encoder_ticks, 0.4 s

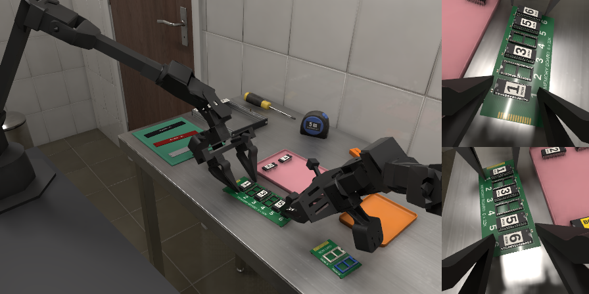R joints 37 33 87 51 44 93, 440 -50 24, 0 67 -74, 100 0 0, 47. L joints 36 31 91 47 43 96, 434 75 15, 0 -62 -79, -100 -1 1, 51. Camera -28 -350 473, 59 63 -51, 73 -68 0
2465,2428,3040,2633,2545,3105,47,2455,2403,3084,2580,2541,3135,51

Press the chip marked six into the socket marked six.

2465,2416,3039,2621,2555,3120,47,2455,2403,3084,2579,2541,3136,51
